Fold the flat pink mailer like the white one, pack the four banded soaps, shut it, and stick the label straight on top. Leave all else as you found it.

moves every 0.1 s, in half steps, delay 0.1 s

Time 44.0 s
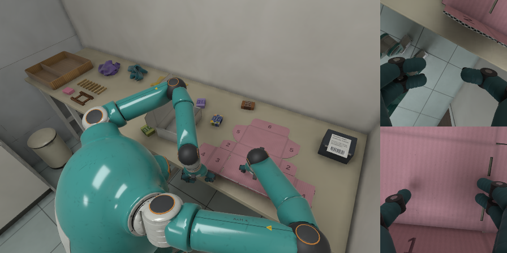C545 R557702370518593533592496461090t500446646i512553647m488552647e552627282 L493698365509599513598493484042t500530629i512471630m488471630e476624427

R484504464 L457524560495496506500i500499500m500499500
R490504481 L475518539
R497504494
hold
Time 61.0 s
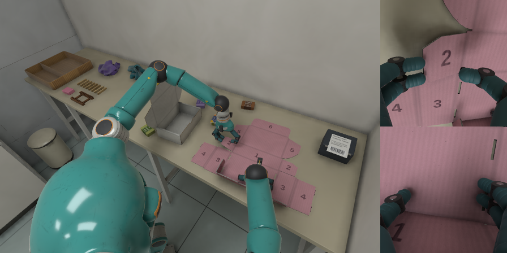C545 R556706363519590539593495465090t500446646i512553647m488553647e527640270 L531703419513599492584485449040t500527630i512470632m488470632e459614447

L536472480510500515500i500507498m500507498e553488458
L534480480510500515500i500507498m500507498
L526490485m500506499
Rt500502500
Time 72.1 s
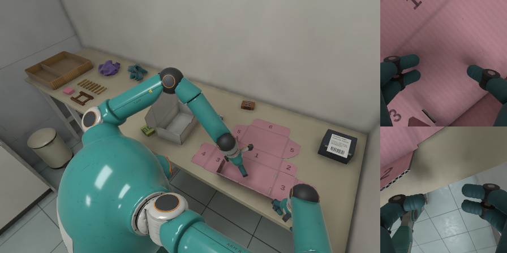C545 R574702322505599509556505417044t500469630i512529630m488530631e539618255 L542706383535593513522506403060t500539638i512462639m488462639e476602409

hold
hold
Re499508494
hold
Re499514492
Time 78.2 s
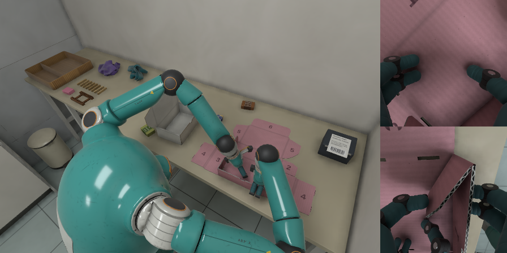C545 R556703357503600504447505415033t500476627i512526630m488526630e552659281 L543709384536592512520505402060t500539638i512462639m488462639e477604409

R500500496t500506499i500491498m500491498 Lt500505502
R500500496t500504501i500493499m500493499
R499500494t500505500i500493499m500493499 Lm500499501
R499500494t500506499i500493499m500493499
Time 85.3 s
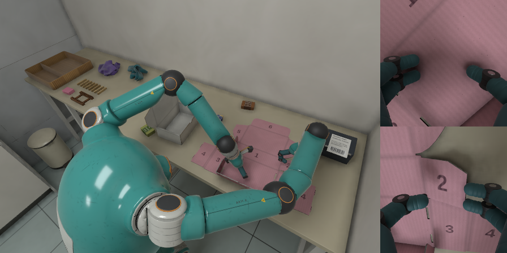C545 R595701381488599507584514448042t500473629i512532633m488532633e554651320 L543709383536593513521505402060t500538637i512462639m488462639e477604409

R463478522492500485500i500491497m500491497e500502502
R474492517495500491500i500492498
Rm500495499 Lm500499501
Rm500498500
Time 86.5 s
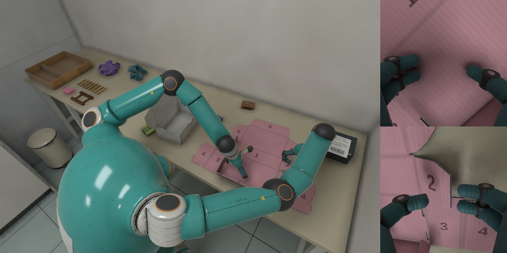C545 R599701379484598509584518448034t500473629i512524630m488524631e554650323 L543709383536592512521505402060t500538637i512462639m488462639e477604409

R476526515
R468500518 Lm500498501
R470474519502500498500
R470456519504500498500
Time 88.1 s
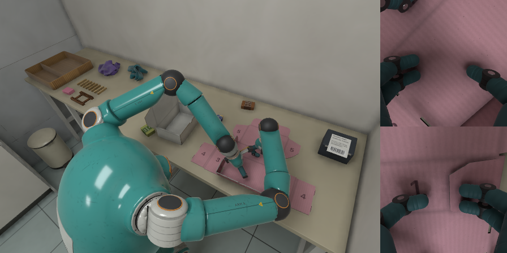C545 R572709396510599506585495447036t500473629i512526631m488527630e553660319 L543709384536592512521505402060t500539637i512462639m488462639e477604409

Rm500498501
Rm500498502
L500518500
hold
Rm500497503
hold
R500506502502500502500t500504500i500496500m500496502
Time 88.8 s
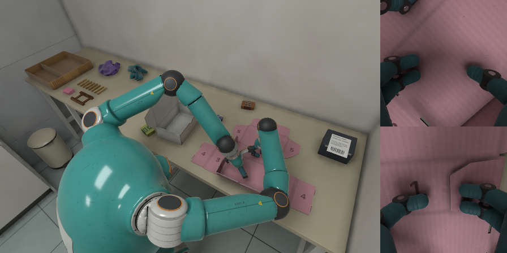C545 R572709396511599505585494448037t500473629i512526631m488527630e552660320 L543709384536593513521505402060t500539637i512462639m488462638e478605409

R508492497505500509500t500505500i500495500m500495501
R517476492509500513500i500495500 Lt500505502
R529470489507500511500i500495500m500495500
R537478490505500507500t500502500i500495500m500495500
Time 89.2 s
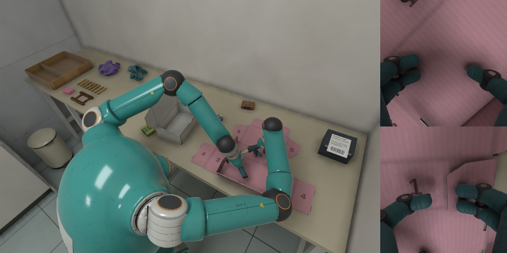C545 R573706395505599509585501448027t500477629i512521631m488523631e553659318 L543709384536593513521505402060t500539637i512462639m488462638e477605409

R539488492504500500500t500502500i500495500m500495500 Lt500504503
R541494491t500503500i500495500m500495500
R543496491500500496500t500503500i500495500m500495500
R543498491t500504500i500495500m500495500
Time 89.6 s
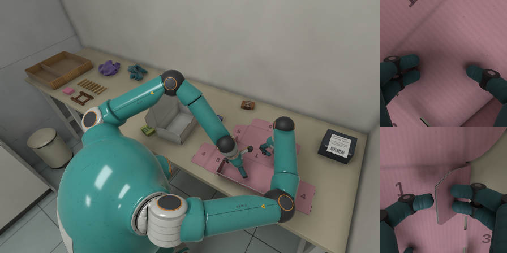C545 R582703392505599511585502448019t500480629i512515631m488517631e554656317 L543709383536593512521505402060t500538637i512462639m488461639e477605409

R541498493500500496500t500504500i500495500m500495500
R537498492t500504500i500495500m500495500 Lt500505502
R525498495t500504500i500495500m500495500
Rt500504500i500495500m500495500
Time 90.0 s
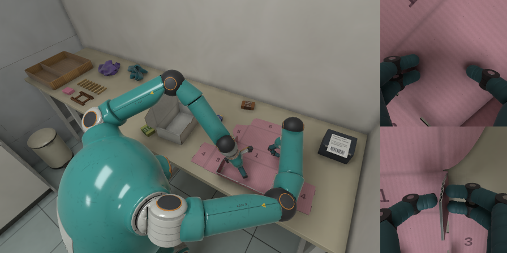C545 R590702390507599512585500448009t500484630i512510631m488511631e555654317 L543709383536593512521505402059t500538637i512462639m488461639e477605409

Rt500504500i500495500m500495500
Rt500505500m500495500
Rt500505500i500499500
Rt500502498i500498498m500498498 Lm500500501
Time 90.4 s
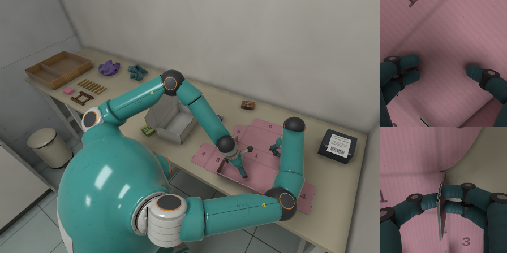C545 R590701390507599512585500448000t500489630i512506631m488506631e555654317 L543709383536593512521505402060t500538637i512462639m488462639e477605409

Rt500506495i500494496m500495496
Rt500510491i500490493m500491493
Rt500511492i500490494
R500502502500498500500t500511493i500489494m500490495 Lt500505501
R500502502
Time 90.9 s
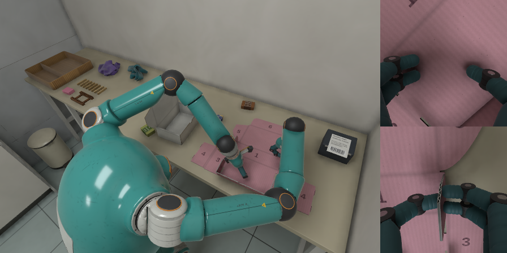C545 R590701390507599512585500448000t500490629i512506630m488506630e555654317 L543709383536593512521505402060t500538637i512462639m488462639e477605409

R500502502500500500500
Lt500505502
hold
R498500500502500500500
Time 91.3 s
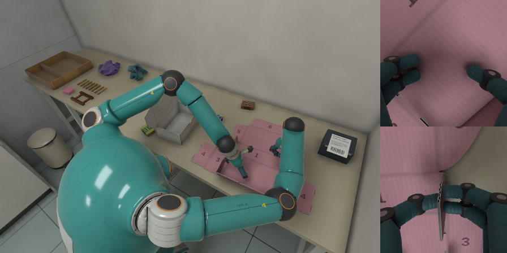C545 R590701390508599511585499448000t500490629i512505630m488505630e555654317 L543709384536593513521505402060t500539637i512462639m488462638e478605409

R493492489511500495500
R486482478521500490500
R482480468525502489500
R480482464525502489500
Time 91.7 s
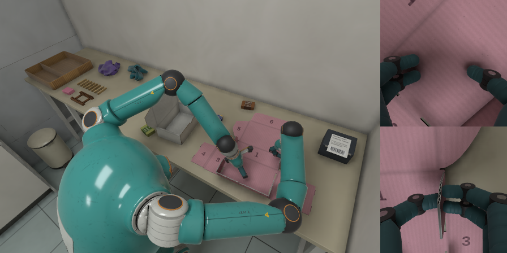C545 R589699388514597521585499447000t500490630i512505631m488505631e555655309 L543709383536593512520505402060t500539637i512462639m488462638e477605409

R476486463525500489500e492514409 Lt500504502
R474490463526500487500
R472496461526500487500t500513490m500491493 Lt500502502
R472504461527500489500 Lt500501502m500497502
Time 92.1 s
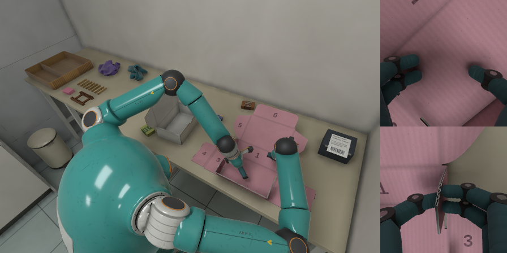C545 R585696380525589538584499446000t500489631i512506630m488504631e554658289 L543709383536593512520505402061t500541637i512462639m488464638e477604409

R472514463527498489500
R474522465523498489500 Lt500500502m500497502
R477528469519498490500 Lm500497502
R481532476517498494500 Lt500500502m500497502
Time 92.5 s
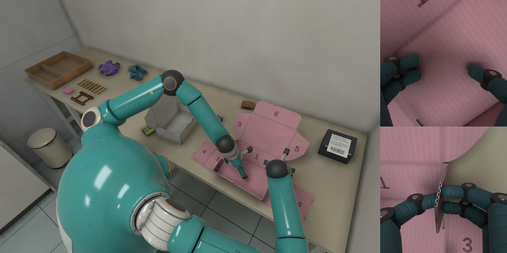C545 R580696373535576555584500445000t500489631i512506630m488504630e548659270 L542709383536593512520505402061t500540637i512462639m488463639e477604409

R488532485508498499500
R493528493
R496524500498498502500 Lm500497502
Lm500497501
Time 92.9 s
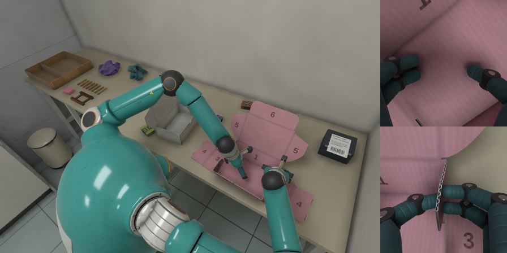C545 R579698371538571560584501445000t500489629i512507630m488505629e544660263 L542709383536593512520505402060t500539638i512462639m488462639e477605409

Lt500500501
R498524500495498506500t500511493i500489495m500492496
R498532502489498509500t500509494i500490496m500493497
R498542502481498512500t500508495i500491497m500494498
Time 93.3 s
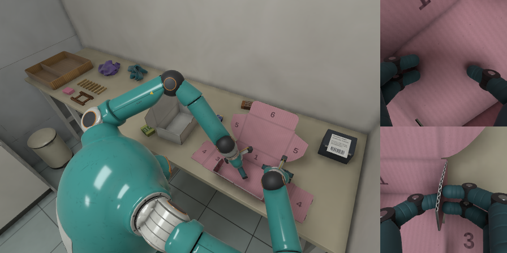C545 R579698371538571560584501445000t500489629i512507630m488505629e544660263 L542709383536593512520505402060t500539637i512462639m488461639e477605409

R498550504478498514500t500507496i500492497m500495498
R500550504478498514500t500506497i500492497
R498548504478498514500m500495498 Lt500501502
R498544504481498512500t500505498i500492497
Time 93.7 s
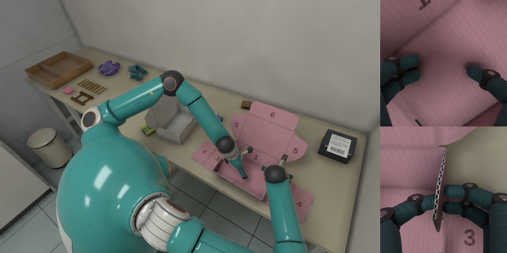C545 R579704371531582549584501445000t500490628i512508631m488505630e547660268 L542709382536593512520505402060t500539637i512462639m488461638e478605409

R497544506487498509500m500496498
R497544506t500504499 Lm500498502
R496534504498498504500
hold
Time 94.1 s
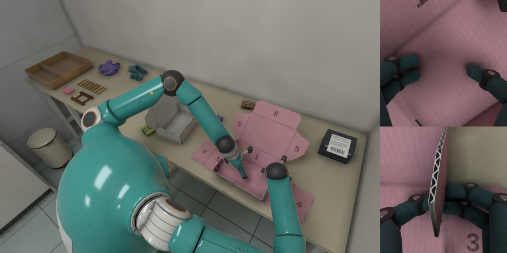C545 R579710371527586543584501445000t500492627i512507631m488503627e548662273 L542709383536593512520505402060t500539637i512462639m488461639e477605409

Rt500501500i500496498m500499501
Lm500498501
Rt500501500i500498499m500498501
R498510502 L503516506
R498496500t500496501i500505501m500505502 L502502502502502500500
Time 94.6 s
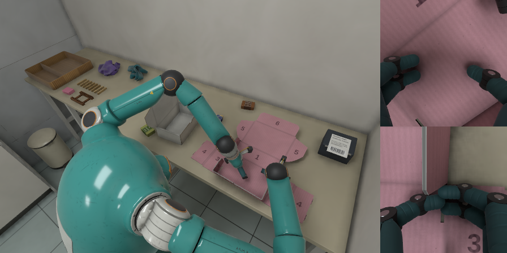C545 R578710371527586543584501446000t500493627i512502629m488503628e548662273 L542709383536593512520505402060t500539638i512462639m488462639e477604409

R498484500498500502500t500485503i500517502m500515503 L500488496500506500500
R500472500489502505500t500480503i500521501m500520502 L502492486502514500500m500499500
R494472497478504514500t500481501i500522500m500522501 L500504482502518500500t500500499m500501499
R492478497472506519500i500515500 L499520488502512500500m500502499
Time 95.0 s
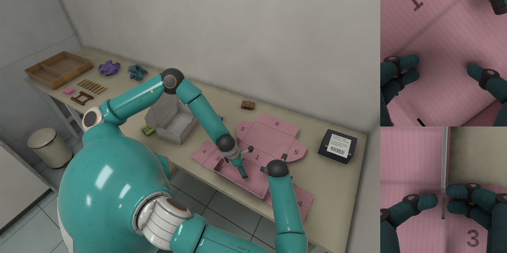C545 R578706371525588540584501445017t500481630i512515631m488515630e550660274 L543708382536593510515505401062t500540639i512462639m488460640e477603409

R494478499469506521500 L500526496
R494480499467506520500 L498520502
R498482502467504520500 L498518504
R508488515472504519500
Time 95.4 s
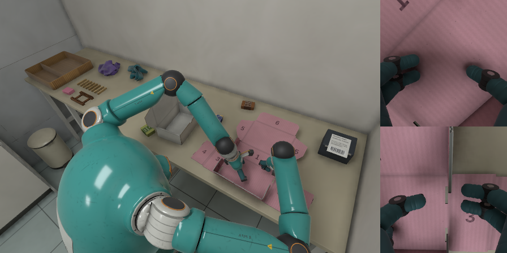C545 R576701370512597519581501441043t500469629i512529631m488529631e554656287 L543709380538592508509505401059t500538637i512462639m488462638e477605409

R519492528476504515500 L498518502
R526496535481504512500
R528498537483502510500 Lt500502502
R528500539485502508500 Lm500501501
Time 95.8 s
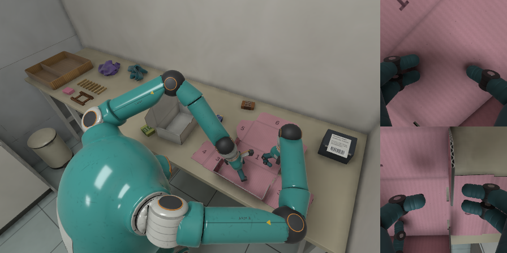C545 R578698373501600502579501439043t500469629i512529631m488530631e556653304 L543710380538592508509505401059t500538636i512462639m488461638e478605409

R528500535487502507500
R518500522492502503500 Lt500503502
Lm500502501
R502502500500500500500 Lt500503502
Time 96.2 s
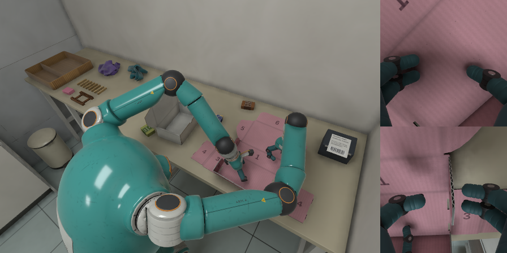C545 R584698381494599492578500437043t500469629i512529631m488530631e554650320 L543709380538592508509505401060t500539637i512462639m488461638e478605409

hold
Lt500503503
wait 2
R504504500
Lm500502501
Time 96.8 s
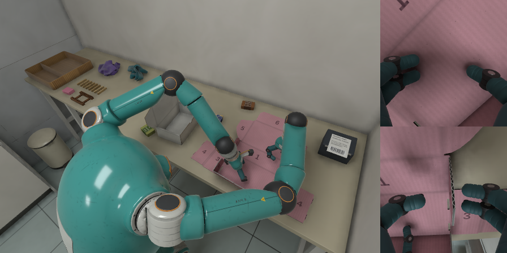C545 R584698381494599492578500437043t500469629i512529631m488530631e554650320 L543709380538592508509505401060t500538637i512462639m488461639e477605409

hold
R502502500 Lt500504502
Lm500502501
hold
R506502499t500507500i500495500m500495500 Lm500502501
R512500499
R512500499500498500500t500506500i500495500m500495500
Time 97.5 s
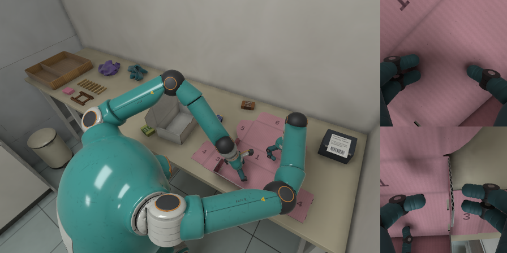C545 R584698381494599492578500437041t500470629i512529631m488529631e554650320 L543709380538592508509505401060t500539638i512462639m488462639e477605409

Ri500495500m500495500
Ri500495500m500495500
Rt500501500i500495500m500495500 Lt500504502
Rt500502500i500495500m500495500
